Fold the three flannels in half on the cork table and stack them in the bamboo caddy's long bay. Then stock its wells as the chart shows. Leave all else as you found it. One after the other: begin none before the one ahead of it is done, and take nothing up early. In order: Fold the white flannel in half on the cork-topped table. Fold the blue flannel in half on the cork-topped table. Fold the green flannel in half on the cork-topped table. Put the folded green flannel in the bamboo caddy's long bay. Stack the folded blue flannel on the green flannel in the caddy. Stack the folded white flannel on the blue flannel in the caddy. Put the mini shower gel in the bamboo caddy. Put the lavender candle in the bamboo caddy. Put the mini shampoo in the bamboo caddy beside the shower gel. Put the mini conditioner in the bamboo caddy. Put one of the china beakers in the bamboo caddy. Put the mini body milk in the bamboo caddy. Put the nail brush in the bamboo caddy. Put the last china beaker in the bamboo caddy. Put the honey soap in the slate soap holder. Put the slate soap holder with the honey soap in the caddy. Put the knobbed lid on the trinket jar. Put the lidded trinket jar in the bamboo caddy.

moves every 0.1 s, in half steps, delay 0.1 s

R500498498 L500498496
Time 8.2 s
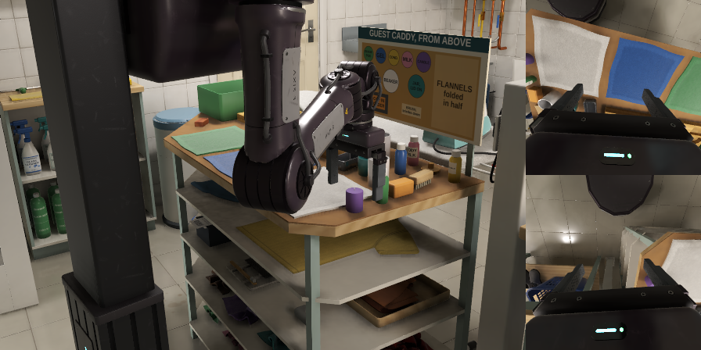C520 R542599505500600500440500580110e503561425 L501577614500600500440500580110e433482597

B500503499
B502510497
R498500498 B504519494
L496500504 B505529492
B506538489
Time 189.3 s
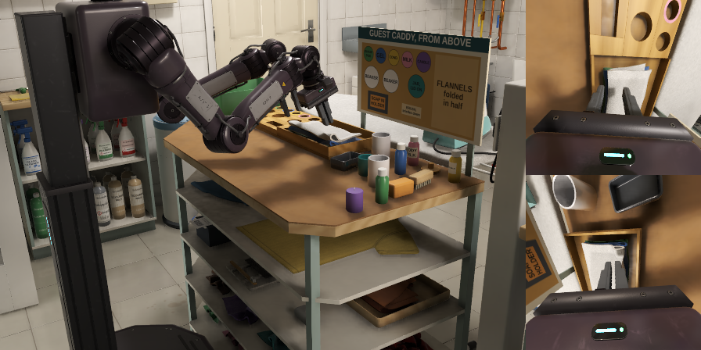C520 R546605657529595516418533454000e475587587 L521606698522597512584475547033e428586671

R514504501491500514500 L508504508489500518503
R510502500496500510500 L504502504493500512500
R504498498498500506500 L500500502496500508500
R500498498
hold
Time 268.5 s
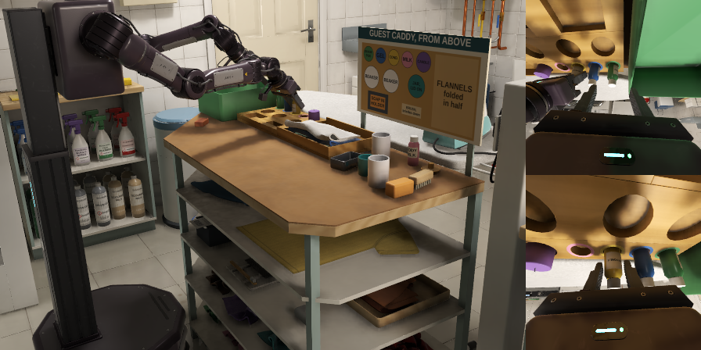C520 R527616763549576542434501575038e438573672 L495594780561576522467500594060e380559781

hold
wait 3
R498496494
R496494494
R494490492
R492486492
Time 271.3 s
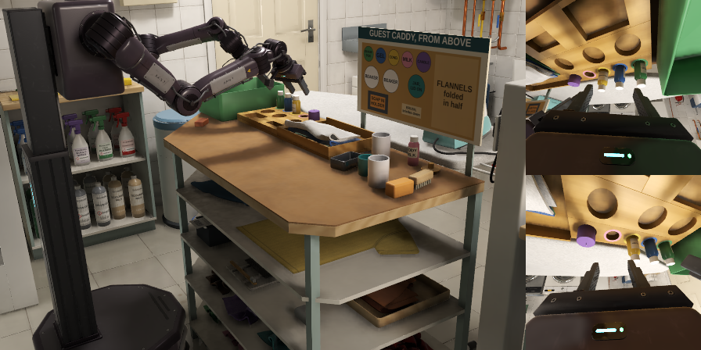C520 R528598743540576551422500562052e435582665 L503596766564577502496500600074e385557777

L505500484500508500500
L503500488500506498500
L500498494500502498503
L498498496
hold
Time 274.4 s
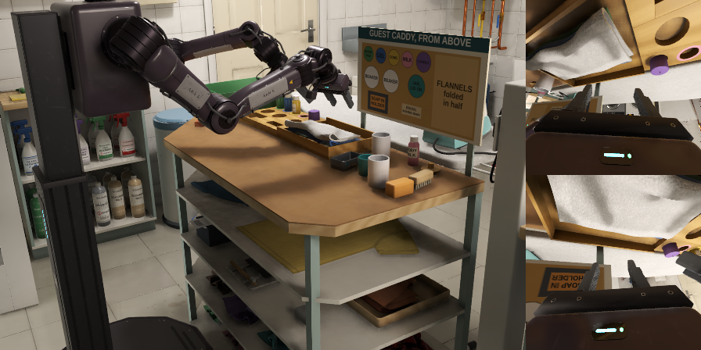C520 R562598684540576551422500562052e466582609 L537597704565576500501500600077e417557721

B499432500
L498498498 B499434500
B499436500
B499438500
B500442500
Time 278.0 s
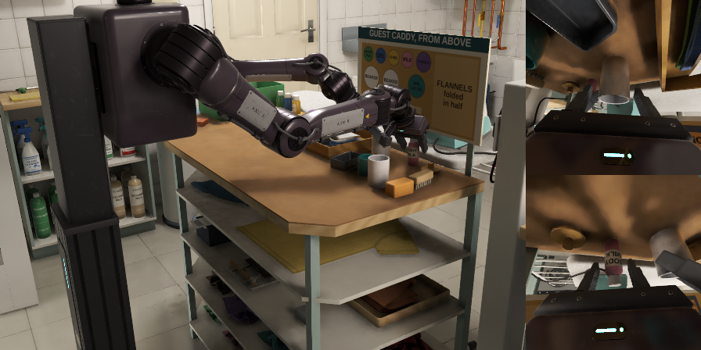C520 R603617626540576551422500562052e508578541 L584615639564577499501500600077e462560644

R498504500 L502504498
L500502498
R498498498
R498498498
hold
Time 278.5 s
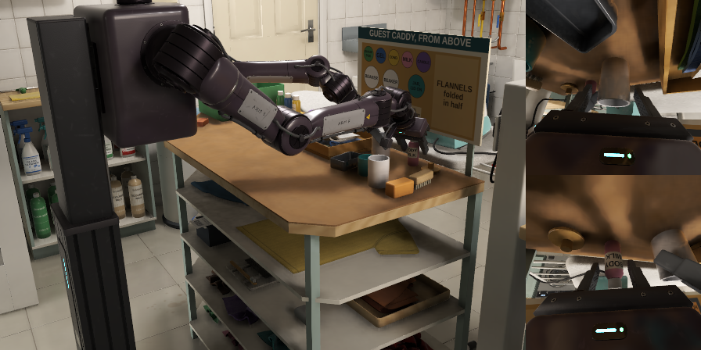C520 R603619626540576551422500563052e509577542 L584617639564577499501500600077e463560643

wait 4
R496496496
hold
hold
hold
R498498498498500500497 L496498498500502500497
R496498498
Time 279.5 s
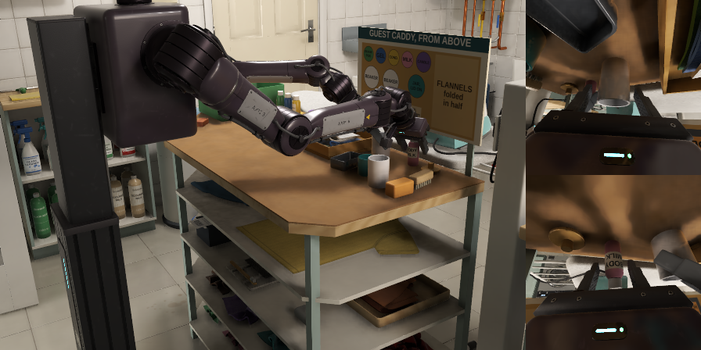C520 R603619626540576550422500563052e509577542 L584617639564577499501500600077e463560643

L498498500
R496498498
R498498498502500500497 L498496498500500500497
R498498498502500500497
R496498498500500500500 L496498498500498500497
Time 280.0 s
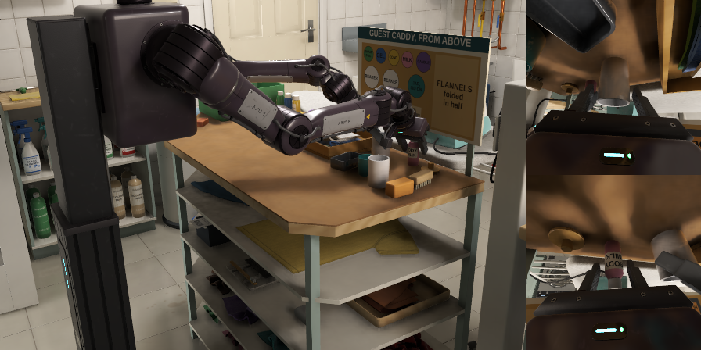C520 R603619626540576550422500563046e509577542 L584616639564577499502500600071e463560643

R496496498500500500497
L496498498500500500497
R496498498500500500497
L498498498500500500497
hold
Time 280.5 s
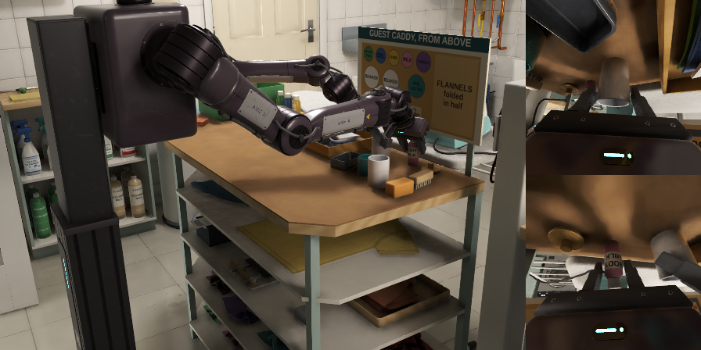C520 R603619626540577550422500563040e509577542 L584617639564577499501500600062e463560643

hold
R498496498500500500497 L496498498500500500497
hold
R498498496500500500497 L496498500500500500497
hold
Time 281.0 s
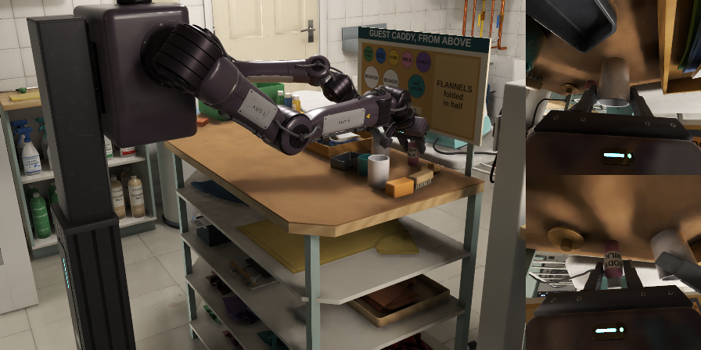C520 R603618626540577550422500563034e509577542 L584617639564577499501500600056e463560643

R496498496500500500497 L496498498500500498497
hold
R496498498500500500497 L498498498500500500497
L498498498
R498498498500500498497
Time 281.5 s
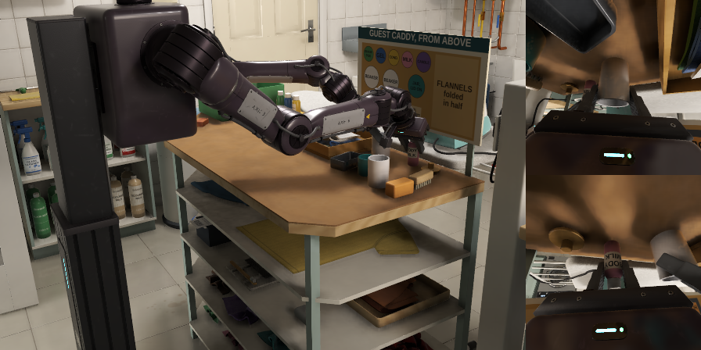C520 R603619626540577550422500563030e509577542 L584617639564577499501500600054e463560643

hold
R498498498500500500497
hold
hold
R498496498500500500497 L498494498
R498492498 L496492498
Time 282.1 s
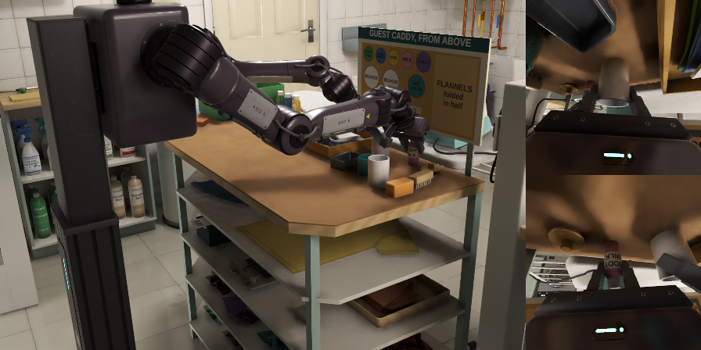C520 R603619626540577550422500562030e509577542 L584617639564577499501500600054e463560643

R498486498 L496486498
R496480498 L496480498
R494474496 L496474498
R494470494 L492470500
R492466494 L490462500
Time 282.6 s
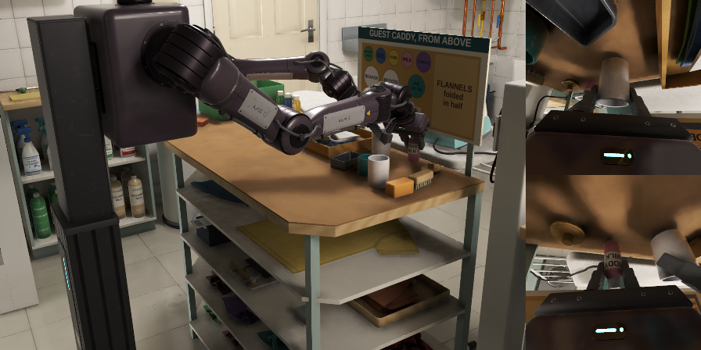C520 R603615626540577550422500563030e509577542 L584613639564577499501500600054e463559644

R490462494 L488456501
R488460493 L484450503
R488458491 L482450503
R486458489500502500500 L480452503500496500500
R486460489500504500500 L478458505500492500500e493484514
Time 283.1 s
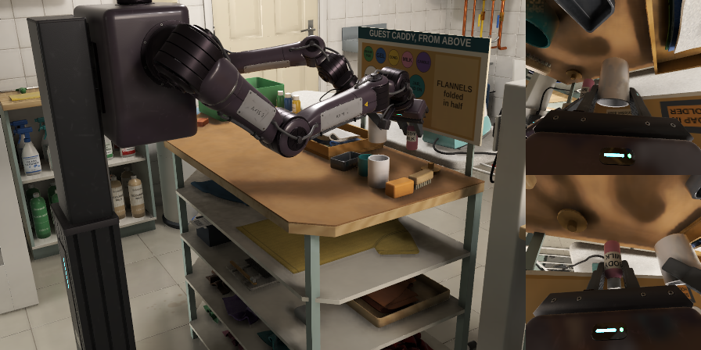C520 R601604625540577550422500563030e507578542 L581600641564577499501500600054e460556648

R484464491502508500500 L474466509500484500500
R484466491502510500500 L467472513500478500500
R482470491500512500500 L463480512500472500500
R482470489498514500500 L463482514500468500500
R482474491500514500500 L461486516500466500500
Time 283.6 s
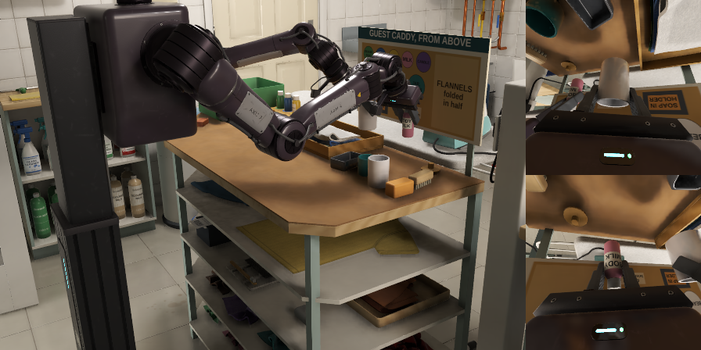C520 R597595623544577546428500569030e506581541 L573593644563577512481500598054e456557652

R484478491500512500500 L461486516500466500500
R488484493500508500500 L465486512502470500500
R492490496500504498500 L469488511502474500500
R496494496500502500500 L480492505500482500500
L486494503500490502500
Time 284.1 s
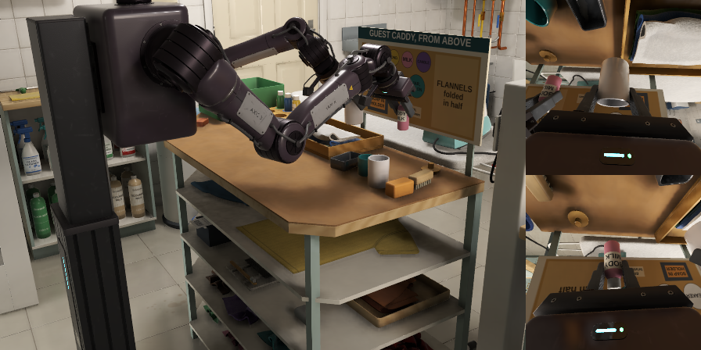C520 R594591622548577542434500575030e506582539 L564590649558576530454500589054e455559652

R498498498 L492496500500494500500
L496496498500498500500
hold
hold
hold
